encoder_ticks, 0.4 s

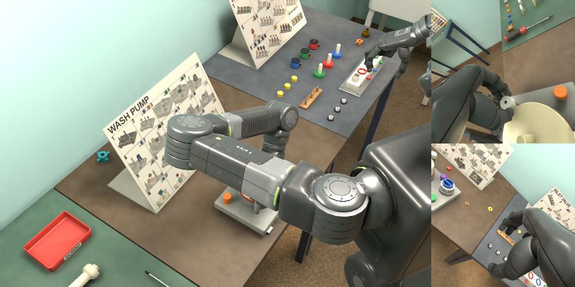R joints 59 64 -38 117 85 -80 6, 420 -249 1144, 0 0 -100, 76 65 0, 62, tips 15 9 124, 24 85 126, 6 85 125, -10 40 66, -22 39 60. L joints 85 34 -108 109 100 -102 -145, 303 192 949, 0 0 -100, 75 -66 0, 18, tips 15 -29 124, 24 -62 126, 6 -61 125, -10 -43 56, -22 -41 51. Torso joints 390. Base. Camera -332 608 1927, 63 -28 -72, -41 -91 1
2717,2777,1614,3384,3010,1142,2117,62,15,9,124,24,85,126,6,85,125,-10,40,66,-22,39,60,3016,2430,821,3289,3191,884,402,18,15,-29,124,24,-62,126,6,-61,125,-10,-43,56,-22,-41,51,390,0,0,2048

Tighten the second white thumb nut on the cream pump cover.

2716,2778,1614,3384,3010,1143,2116,62,15,8,124,24,85,126,6,85,125,-10,41,65,-21,39,59,2997,2477,855,3243,3273,942,562,23,16,-25,124,25,-64,125,6,-64,125,-10,-42,56,-21,-41,52,390,0,0,2048
